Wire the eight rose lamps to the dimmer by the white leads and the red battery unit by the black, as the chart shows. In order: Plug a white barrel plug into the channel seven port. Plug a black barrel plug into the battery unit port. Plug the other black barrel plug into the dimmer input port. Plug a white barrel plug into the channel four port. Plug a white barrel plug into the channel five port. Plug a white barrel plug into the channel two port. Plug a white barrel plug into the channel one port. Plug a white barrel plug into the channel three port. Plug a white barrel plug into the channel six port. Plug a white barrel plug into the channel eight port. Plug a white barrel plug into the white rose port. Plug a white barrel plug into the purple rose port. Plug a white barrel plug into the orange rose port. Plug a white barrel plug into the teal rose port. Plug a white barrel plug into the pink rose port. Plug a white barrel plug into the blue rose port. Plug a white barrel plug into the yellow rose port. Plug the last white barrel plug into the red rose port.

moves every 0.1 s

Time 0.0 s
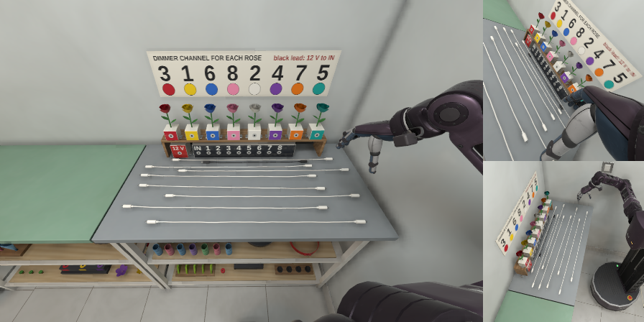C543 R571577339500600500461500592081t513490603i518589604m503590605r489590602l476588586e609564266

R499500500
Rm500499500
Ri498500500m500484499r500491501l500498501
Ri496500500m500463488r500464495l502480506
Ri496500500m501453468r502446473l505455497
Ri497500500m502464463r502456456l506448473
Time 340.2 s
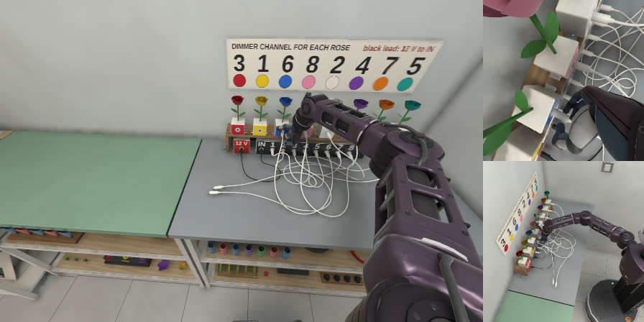C543 R537605402429551549557582497010t514524590i515555591m506536561r491534554l482532548e575559316

Rm499500501r500500502l501499502
hold
R502496494500499499500m500500501l500500501
R508490487501498499500
R507487481503495498500
R499487477506490496500l500501501
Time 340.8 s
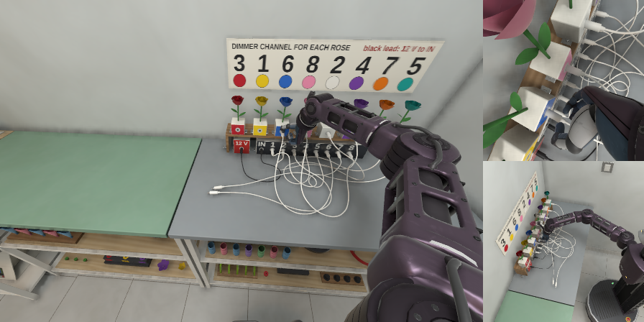C543 R540603398429551548558581500010t515524590i515555591m506536562r491534555l482532549e580558313

R489490475508486495500
R485492475509484494500
R483495475509483494500
R481498477509483494500
R479501479509483494500
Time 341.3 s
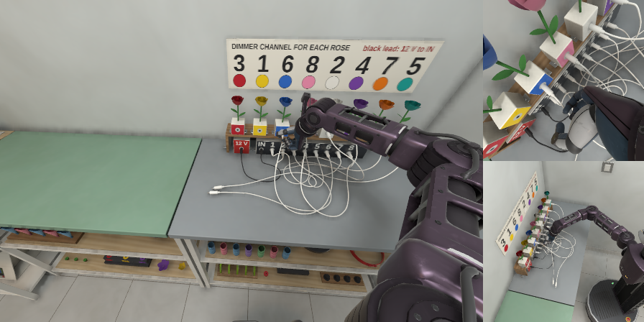C543 R534600387423552537562574525010t515524590i515555591m506536562r491534555l482533550e588557306

R477505481509483494500e504497497
R477508483509484494500e501498499
R476510486509484494500e499501501
R475512487509484494500e496507503
R475513488509484493500e496505504
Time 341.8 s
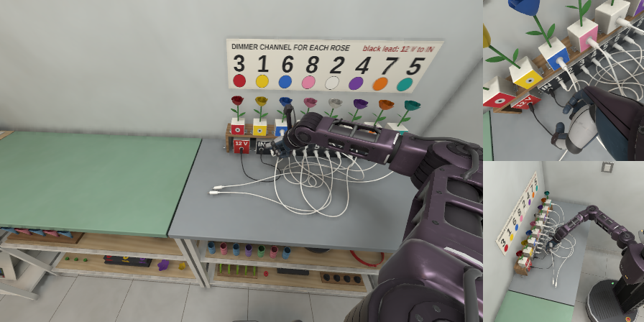C543 R521604378421557522558560556010t515524590i515555591m506536562r491534555l482533550e588558306

R475513489509484494500e494506505
R475512489509484494500
R477512489508484494500
R478512490509484493500
R479511490509484494500
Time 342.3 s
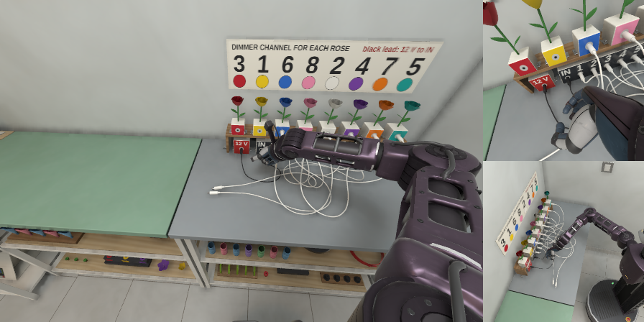C543 R509611373423563509545543578010t515524590i515555591m506536562r491534555l482533550e585561309

R479511491509484494500
R480510491509484494500
R479511491509484494500
R480511490509484494500
R480512490509484494500
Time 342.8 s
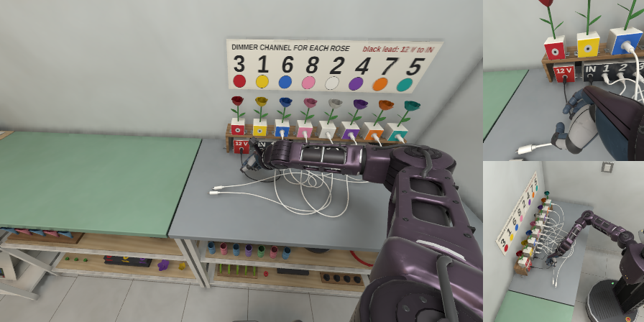C543 R499617368429571499524526594010t515524590i515555591m506536562r491534555l482533550e581564312

R481512490509484494500
R481513490509484494500e490502507
R482514490509484494500
R483515490509484494500
R485516490509484493500
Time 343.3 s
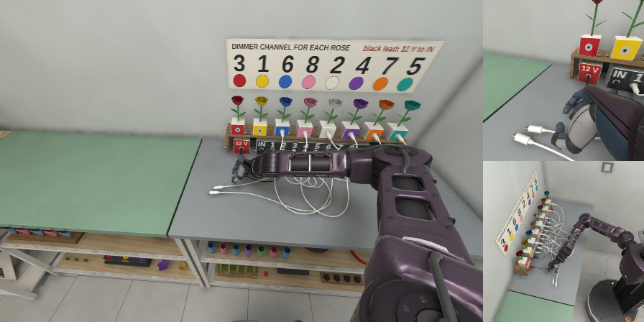C543 R491624363439579492498509600010t515524590i515555591m506536562r491534555l482533550e575566315

R486517489509484493500
R488513491507487495500
R494507495504494498500
hold
hold
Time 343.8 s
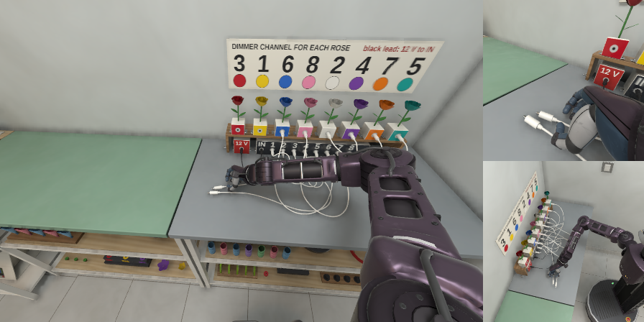C543 R487630360446584490482500598010t515524590i515555591m506536562r491534555l482533550e572569317

hold
R490503501
R481507502500500499500
R479510503
R483511502
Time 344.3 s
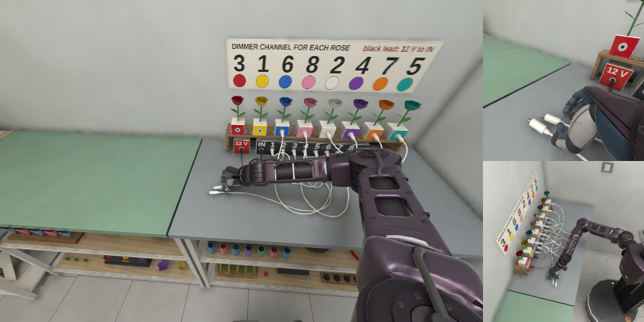C543 R481632361447584490482501598010t515524590i515555591m506536562r491534555l482533550e567571319

R490511501501499500500
R496510499
R499506499
hold
Rt499500501
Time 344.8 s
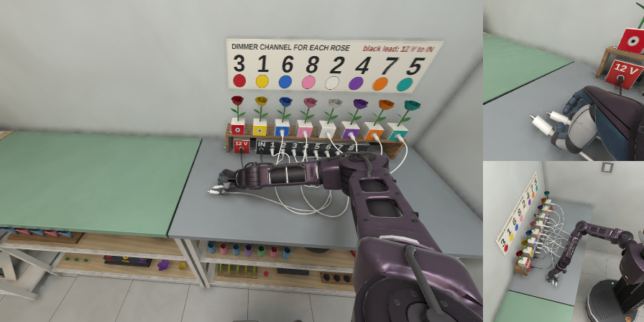C543 R479636362447584490481500598009t515524590i515555591m506536562r491534555l482533550e564574320

hold
hold
hold
hold
R499499499t500504500i500495500
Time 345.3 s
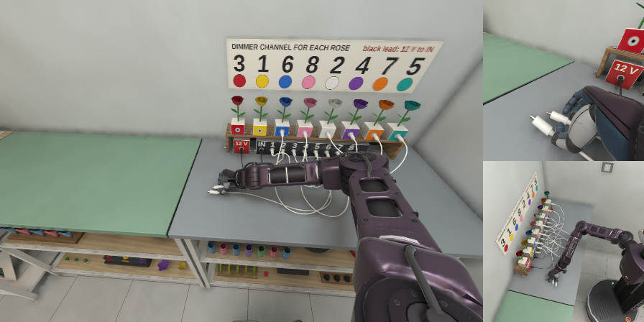C543 R479636362447584490481500598009t515524590i515555591m506536562r491534555l482533550e564574320

hold
R499499500i500495500
Rt500502500i501496500
Rt499498500i500498500
Rt501507496i502492495m500500499r500500499l501500499
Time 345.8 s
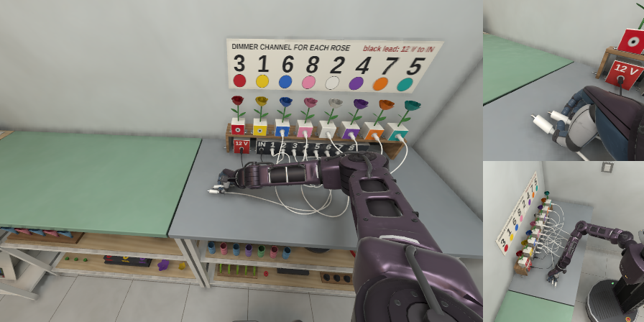C543 R479636362447584490481500598004t515527591i515550592m506536562r491534555l482533550e565574320

Rt502517490i504484489m500500497r500500497l501500498
R500498499500501500500t503523486i505480485
R501489500499502500500t503521487m500500497l501500498
R503479501498503501500i504481486m500500497r500500498l500500498
R506471505496508503500t503519488i504481487r500500498e509482500
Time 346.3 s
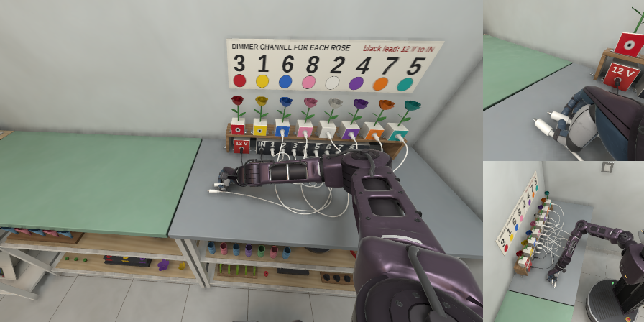C543 R479632362446584490483501599001t515529590i515548591m506537558r491534552l483533547e566572320

R511470509493513505500t503517489i504483488m500500497r500500498l500500498
R515471513491516506500t502515491i503484490r500500498
R519474514491516506500t502513492i503486491m500500497r500500498l500501498
R522478515491516506500t502512493i503487492r500501498
R524481516491516506500t501511494i502488493r500501498l500501498
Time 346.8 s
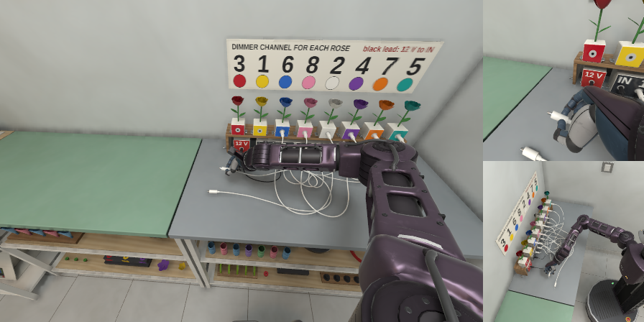C543 R487619369436577494508515599001t515529590i515548592m506537554r492534549l482534545e572565318

R525482517491516506500t501510495i502489494m500501499r500501498
R525482517491517506500t501509495i502490494m500501499l500501499
R521486513491517505500r500501499l500501499
R517489510491517505500e506492497
R513492507491516506500i498491495
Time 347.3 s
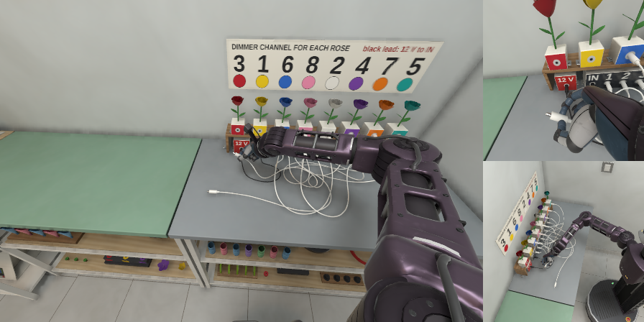C543 R498611376428569502533532589002t514529590i519548592m506538553r492536547l482535543e576561316

R511493506491516506500
R511492506491516506500t503510495
R511492507491516505500
R511492506491516505500i502490494
R510493506491516506500
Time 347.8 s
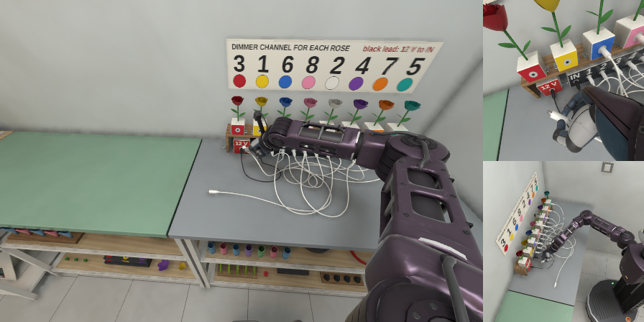C543 R504607380423562512551550570002t515529590i515548592m506538553r492536547l482535543e577560315

R510493506491517506500t501511495
R510494507491517506500
R510494507491516505500
R510495508491516505500
R509495509491516506500
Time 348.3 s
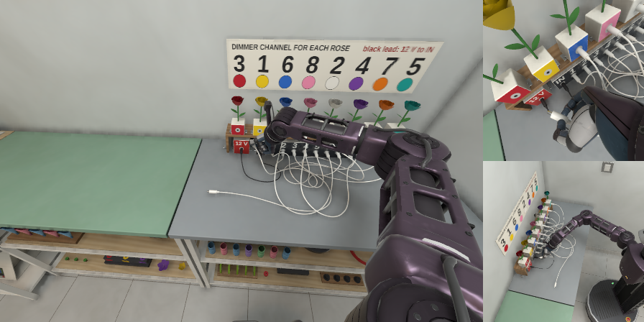C543 R510604385422557525562565545001t515529590i515548592m506538553r492536547l482535543e577559315

R509496510491517506500
R508498510491516506500
R507500511491516505500e492497505
R506502511491516505500e491498505
R505503512491517506500e489498507
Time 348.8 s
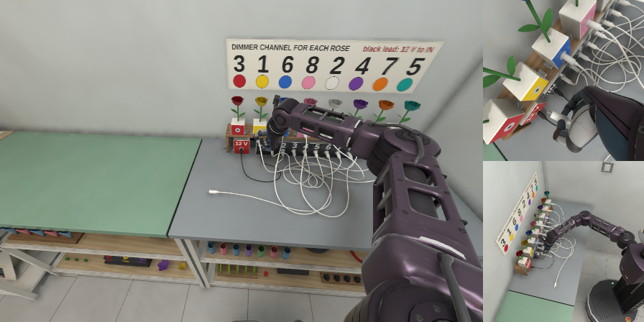C543 R514604391425555538563576515001t515529590i515548592m506538553r492536547l482535543e573559318

R504504511491517506500e488501507
R504503512492516505500
R503503515494512504500
R502503516496508503500
R501501511498504501500
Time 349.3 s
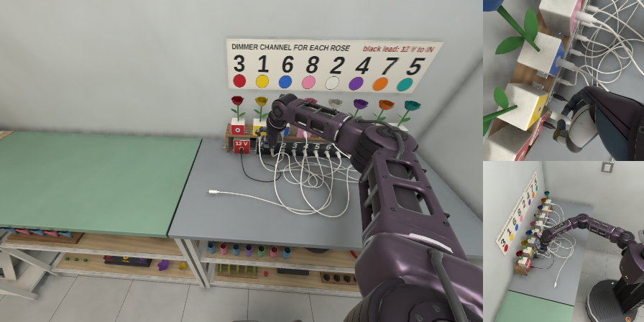C543 R516606399431554548557582491001t515529590i515548592m506538553r492536547l482535543e566559321

hold
R500499499
hold
hold
R499499500502499500500
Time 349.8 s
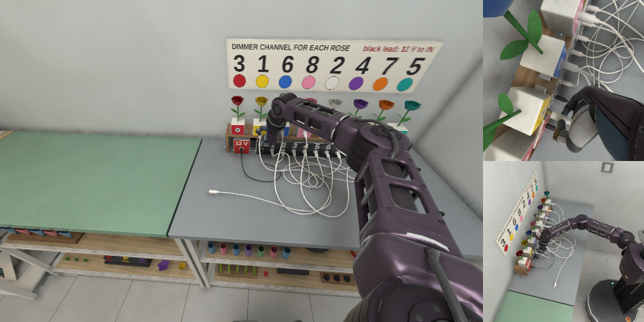C543 R517606400431554549557582490001t515529590i515548592m506538553r492536547l482535543e565559322

R498499502504497500500
R499499503504497500500
R499498503
R499498502
R499498502
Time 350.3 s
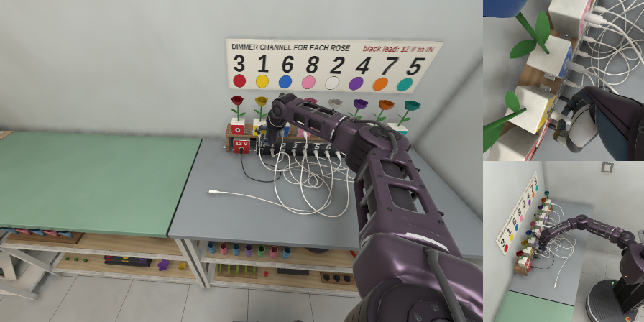C543 R516606401430552549557582495001t515529590i515548592m506538553r492536547l482535543e565560322

hold
hold
hold
Rt502516491i503485490
R499499501t504521486i505480485
R499498503i505479484
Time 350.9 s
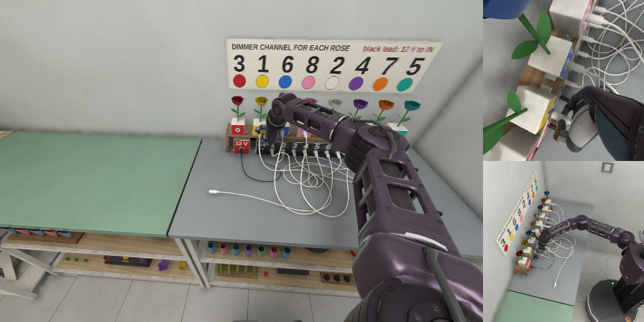C543 R516606402430552549557582495001t514529590i515548592m506538553r492536547l482535543e564560322

R499498505t504522485i505478483
R499498507
R499498509
R499498510
R499498511
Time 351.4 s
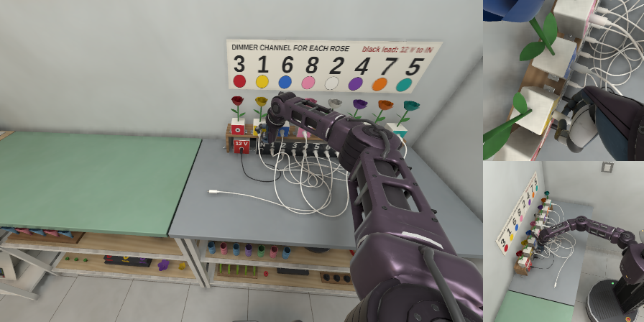C543 R516606404430552548557582494000t513530589i515549592m506538553r492536547l482535543e562560324

hold
hold
hold
R499499501
R499499497
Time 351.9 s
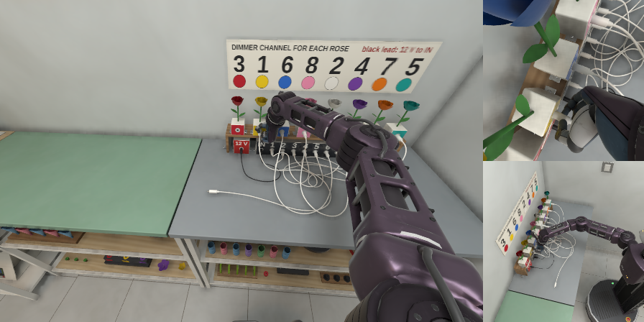C543 R516606405430552549557582494000t513530589i515549592m506538553r492536547l482535543e561560324

R498499496
hold
hold
hold
Rt501512494i502487493
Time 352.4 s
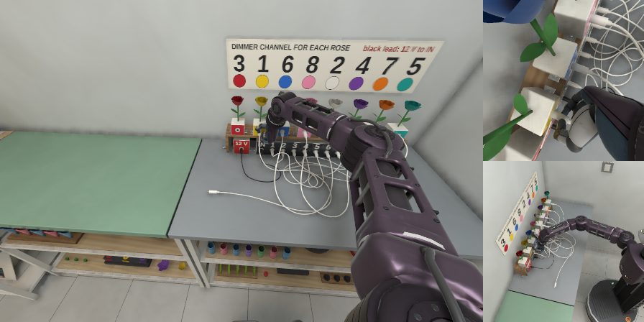C543 R516606403430552549557582495000t515530590i515548592m506538553r492536547l482535543e563560323

Rt499500500i500499500
Rt499498500i499502500
Rt500496500i499504500
Rt500493501i499506499m500499502r500500501l500500501
Rt500494500i499505499m500500505r500499504l501497503
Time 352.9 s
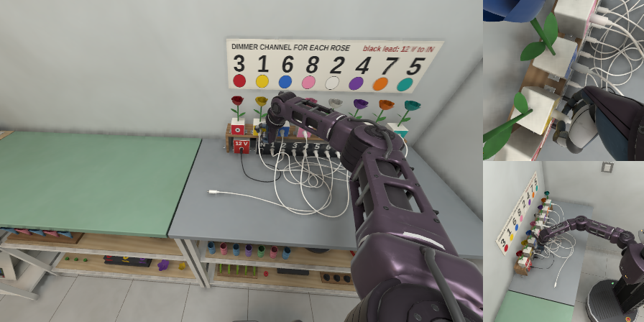C543 R516606403430552549557582495007t514526590i515553593m506537553r492536547l481535543e563560323

Rt500498500m500500505r500499503l500499503
Ri500500499m500500505r500499505l501498503
Ri500499500m500500504r500499504l500500504
Rm500499504r500499504
Rr500500502l500500503
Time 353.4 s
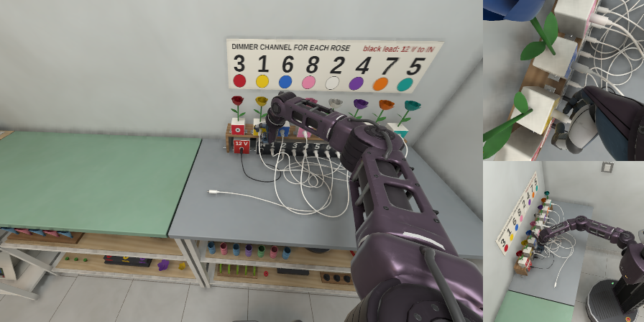C543 R516606403430552549557582495010t514524590i514555592m506537561r492534554l482533548e563560323

Rr500500502
R503496494r500500501
R509490487501498499500
R509486481503494497500
R502487479506489495500
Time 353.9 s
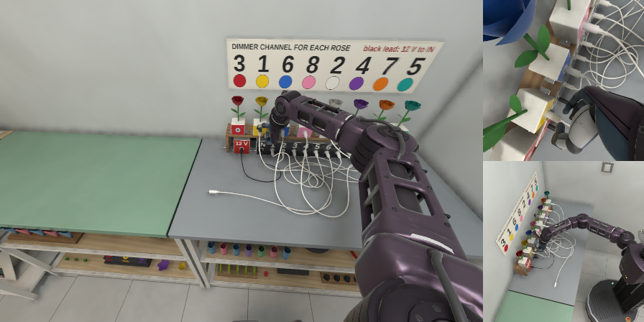C543 R518603400429552547559581498009t514524590i514555592m506536562r492534555l482533550e568559320

R494491479509485493500
R490494480510483492500
R489495480509483491500e512495493
R489496479509483491500e510496494
R488497480509483492500e510496494
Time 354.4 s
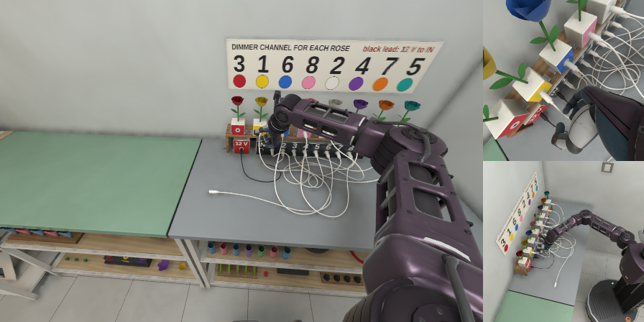C543 R514600389425556536566570527009t514524590i514555592m506536562r492534555l482533550e575557316

R487501480509483492500
R486502482510483492500
R486504482510484492500
R486507483509484492500
R485509484509483492500
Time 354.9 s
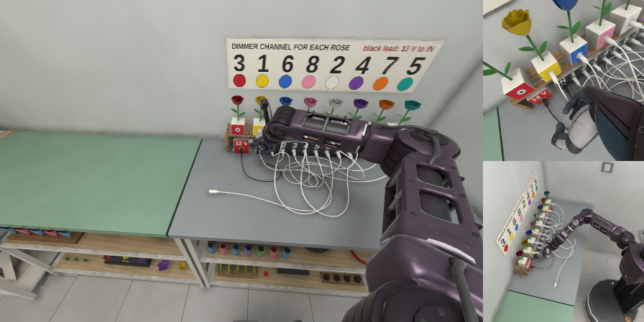C543 R508601380425562524563554556009t514524590i514555592m506536562r492534555l482533550e578557315

R485510485509483492500
R485511486509483492500
R486512486510484492500
R485512486510484492500
R483514484509484492500
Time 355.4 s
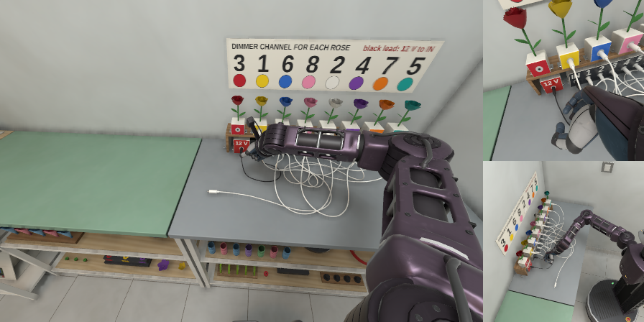C543 R501607373429570514550535580009t514524590i514555592m506536562r492534555l482533550e578559315

R479516481509483492500
R477520477509483491500
R475522475510483491500e489508506
R475524474510484492500
R476525475510484492500
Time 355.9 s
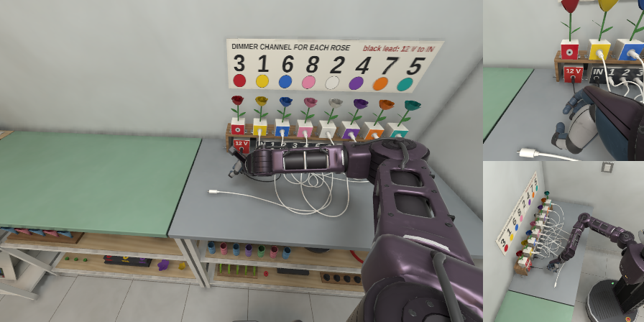C543 R490618363438578506527514595009t514524590i514555592m506536562r492534555l482533550e573564317

R478528476509484492500
R481528478508485493500
R487523483506488495500
R494511491504494497500
hold
